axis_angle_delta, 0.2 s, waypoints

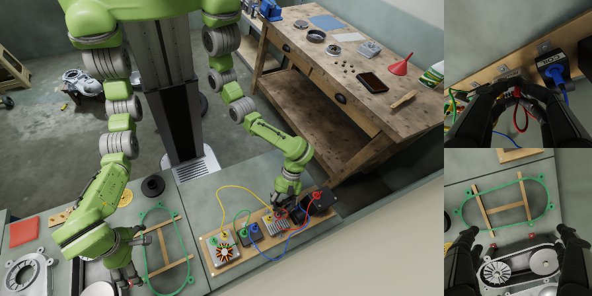R 609 -302 160, 8 5 -100, 97 -23 6, 126, tips 18 -74 147, 18 74 147, -18 74 147, -18 -74 147. L 647 210 78, 40 -24 -89, 52 85 1, 0, tips 18 2 146, 18 -6 147, -18 -9 144, -18 7 145. Base. Camera 763 -110 830, -50 24 -83, 40 92 3

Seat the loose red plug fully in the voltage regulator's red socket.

right position: 0.1 0.1 0.0; rotation: -0.69 0.72 0.00 0.1
left position: -0.4 0.2 -2.2; rotation: 0.26 0.96 -0.01 2.6; thumb: 0.0 -3.5 -2.8; index: 0.0 5.0 -4.7; middle: 0.0 4.7 -3.9; ring: 0.0 -4.7 -4.1
base: 0.0 0.0 0.0
